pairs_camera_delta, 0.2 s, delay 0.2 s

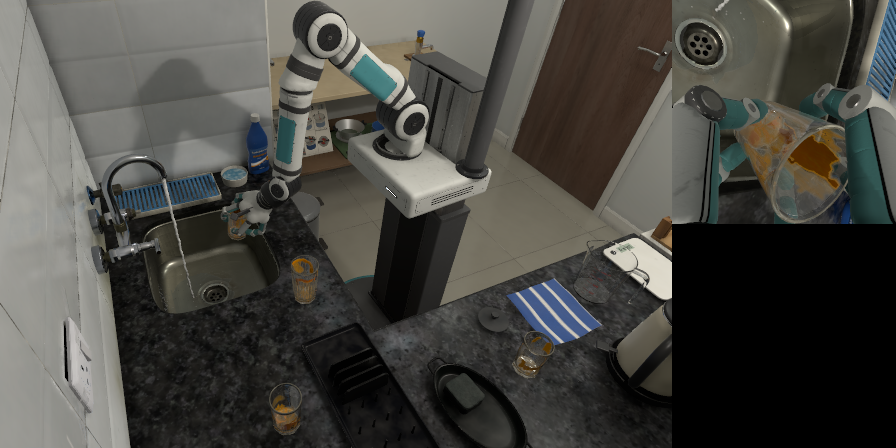R -301 -10 1376, -65 38 66, 14 -79 60, 57, tips 0 -36 145, 35 -14 144, 20 32 144, -20 29 145, -42 -14 145. Base. Camera 1804, 5 -75 -66

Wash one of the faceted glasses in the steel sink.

position x=-49 y=+68 z=+3 rotation rx=+0.6 ry=-20.7 rz=-18.1 grip=-15 thumb thumb_x=+0 thumb_y=+24 thumb_z=-12 index index_x=-29 index_y=+19 index_z=-16 middle middle_x=-13 middle_y=-32 middle_z=-16 ring ring_x=+18 ring_y=-30 ring_z=-19 little little_x=+33 little_y=+10 little_z=-15
